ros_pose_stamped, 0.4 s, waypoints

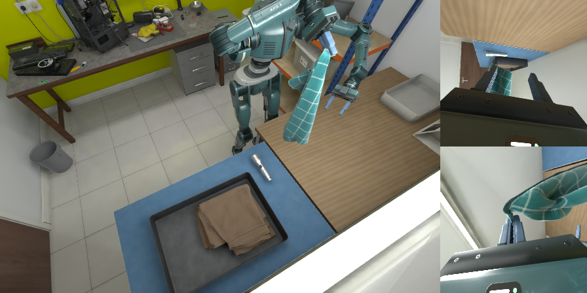R 500 -105 610, 87 -1 -50, -50 0 -87, 3. L 493 124 214, 33 -76 -56, 94 26 20, 66. Base. Camera 908 -689 1021, -50 21 -84, 44 90 -4
right_pose: {position: {x: 0.5001, y: -0.1053, z: 0.6101}, orientation: {x: -0.612, y: 0.613, z: -0.356, w: 0.351}}
right_gripper: {position: 0.0030}
left_pose: {position: {x: 0.4929, y: 0.1240, z: 0.2137}, orientation: {x: 0.574, y: 0.673, z: -0.206, w: 0.419}}
left_gripper: {position: 0.0664}
base: {forward: 0.0000, left: 0.0000, turn_left: 0.000}

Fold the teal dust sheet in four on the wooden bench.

right_pose: {position: {x: 0.5263, y: -0.1180, z: 0.6195}, orientation: {x: -0.608, y: 0.610, z: -0.361, w: 0.358}}
right_gripper: {position: 0.0020}
left_pose: {position: {x: 0.5006, y: 0.1088, z: 0.1915}, orientation: {x: 0.518, y: 0.663, z: -0.289, w: 0.456}}
base: {forward: -0.0001, left: -0.0003, turn_left: 0.000}
